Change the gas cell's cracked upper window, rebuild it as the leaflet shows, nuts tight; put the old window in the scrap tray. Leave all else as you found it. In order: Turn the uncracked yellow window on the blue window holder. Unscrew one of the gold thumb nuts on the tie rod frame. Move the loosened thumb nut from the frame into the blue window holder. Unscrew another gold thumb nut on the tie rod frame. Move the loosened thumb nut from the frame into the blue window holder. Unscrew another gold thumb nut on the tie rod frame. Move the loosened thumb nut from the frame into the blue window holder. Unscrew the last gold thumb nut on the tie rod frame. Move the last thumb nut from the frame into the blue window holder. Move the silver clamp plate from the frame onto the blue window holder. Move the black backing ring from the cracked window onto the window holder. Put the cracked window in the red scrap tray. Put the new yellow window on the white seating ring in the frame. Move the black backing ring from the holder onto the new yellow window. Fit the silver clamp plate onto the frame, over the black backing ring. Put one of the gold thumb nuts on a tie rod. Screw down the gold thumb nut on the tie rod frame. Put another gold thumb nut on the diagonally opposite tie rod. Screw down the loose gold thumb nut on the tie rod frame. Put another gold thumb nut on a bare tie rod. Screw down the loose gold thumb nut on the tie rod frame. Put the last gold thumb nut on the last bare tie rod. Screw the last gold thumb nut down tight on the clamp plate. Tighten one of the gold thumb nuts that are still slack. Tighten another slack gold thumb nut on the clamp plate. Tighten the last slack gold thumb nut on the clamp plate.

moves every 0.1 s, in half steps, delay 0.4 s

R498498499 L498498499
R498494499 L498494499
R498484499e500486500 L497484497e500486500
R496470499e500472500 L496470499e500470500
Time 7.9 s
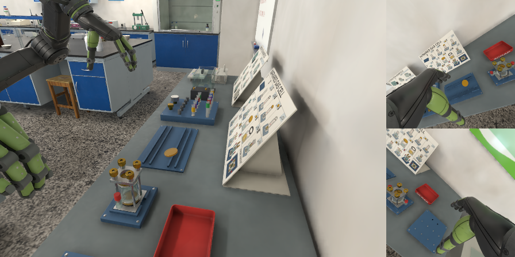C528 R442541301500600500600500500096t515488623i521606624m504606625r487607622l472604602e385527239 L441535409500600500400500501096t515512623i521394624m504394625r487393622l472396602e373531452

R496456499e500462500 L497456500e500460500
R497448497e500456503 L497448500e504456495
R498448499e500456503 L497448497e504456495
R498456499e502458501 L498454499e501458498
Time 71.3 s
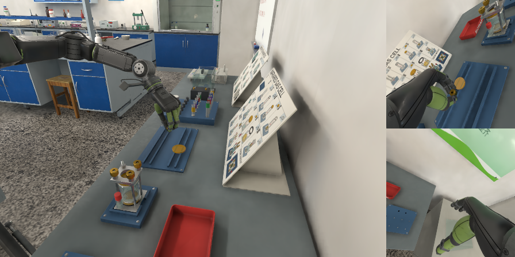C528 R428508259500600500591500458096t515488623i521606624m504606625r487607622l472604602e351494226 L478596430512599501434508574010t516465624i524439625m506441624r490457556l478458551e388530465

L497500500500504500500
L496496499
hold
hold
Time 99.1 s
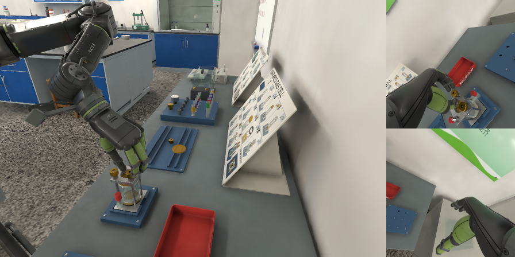C528 R428508259500600500591500458096t515488623i521606624m504606625r487607622l472604602e350493226 L465579350513599505419508558025t514473625i524434625m506433625r490460566l478461560e426509435

L502496501500548500500e500516506
L502496501500548500500e505534504
L499500502500552500500e508544499
L499498502500560500500e512554495
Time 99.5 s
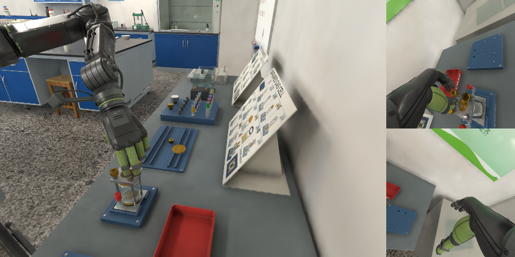C528 R428508259500600500591500458096t515488623i521606624m504606625r487607622l472604602e351494226 L465579350513599499451508587025t514473625i524434625m506433625r490460566l478461560e423508439

L497496500498566499500e519556484
L498498499497570500500e527548468
L500498500500586500500
L501498498500602500500
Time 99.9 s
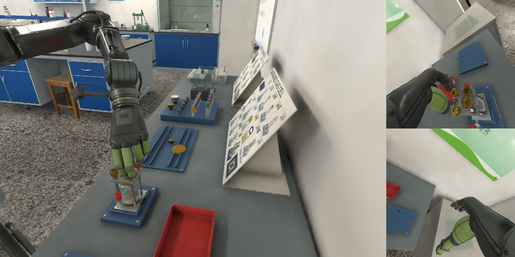C528 R428508259500600500591500458096t515488623i521606624m504606625r487607622l472604602e351493226 L466579350511599493491508599025t514473625i524434625m506433625r490460566l478461560e424517440

L501498496498610499500
L500498497500612500500e549506379
L500500497501612498500e540492371
L500500497501608498500
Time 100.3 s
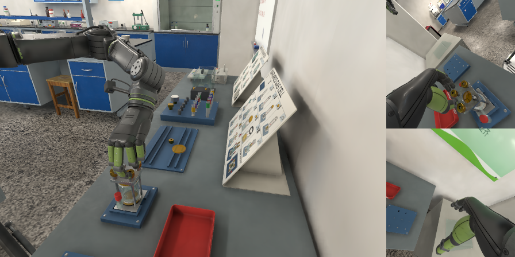C528 R428508259500600500591500458096t515488623i521606624m504606625r487607622l472604602e351493226 L466579351505599487548509587024t515473625i524434625m506433625r490460566l478461560e432525429

L500500497501598498500e517492385
L498502499503588497500e510486406
Re503504500 L500500500504576495500t500494500i500504500m500505500e501468422
L500500500503554497500e500466439
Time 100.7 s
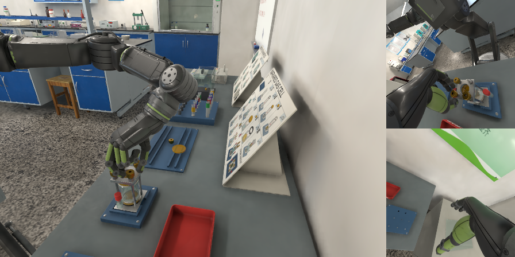C528 R428508259500600500591500458096t515488623i521606624m504606625r487607622l472604602e350493226 L466579350493599485597510523024t515473625i524434625m506433625r490460566l478461560e440526404

L502496501503532497500t500494500i500504500m500505500
L500498503t500494500i500505500m500505500
L497498503501504498500t500499499m500505500
L497498503i500505500m500500499
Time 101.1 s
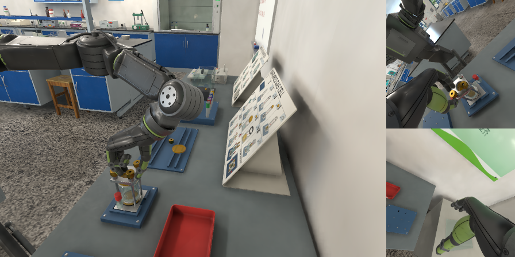C528 R428508259500600500591500458096t515488623i521606624m504606625r487607622l472604602e350494226 L466580349486599492592510463020t515470625i524435625m506436625r490460566l478461560e442520388

Lt501492498i499501500m500502499
Lt502485496i499503498m500505497r500500498l501500498
Lt502482495i499505498m500507498r500500497
L497498503500482500500t502486496i499505498l501499497e499496504
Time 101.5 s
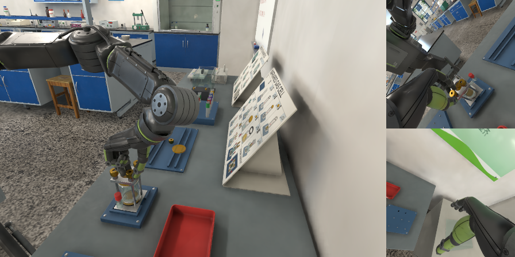C528 R428508259500600500591500458096t515488623i521606624m504606625r487607622l472604602e351494226 L466580349486599494588509454013t515468625i524440626m506440626r490460566l478461560e441520387

L496498505500456500500m499507497r500500497
L496498507500426500500t502485496i499506498m499508497r500500497l501500498
L496498507500400500500t502483494i499507497m499508496l500500498e495500588
L495498506500386500500t502482493i499508497m500509496r500500497l500500498e487496613
